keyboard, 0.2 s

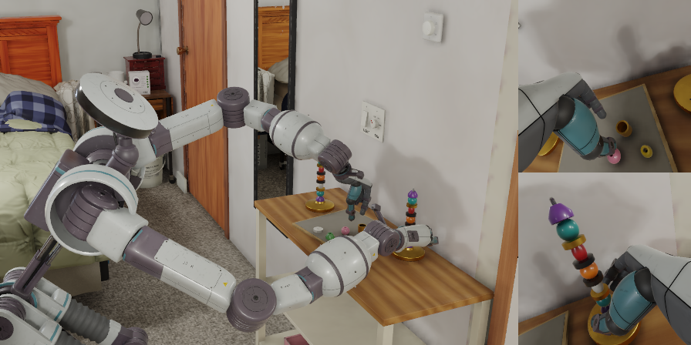R 487 916 1894, 10 57 81, 99 -12 -4, 59, tips 22 19 153, 30 98 155, 6 98 154. L 334 882 2031, 0 100 -1, -67 -1 -74, 24, tips 21 -27 153, 22 -89 155, 9 -54 92. Base. Camera 1787, 0 34 94, 100 0 0

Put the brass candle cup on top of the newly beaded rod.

R> f2 w1 L> d4 f5 s4 x1 index 0 -2 0
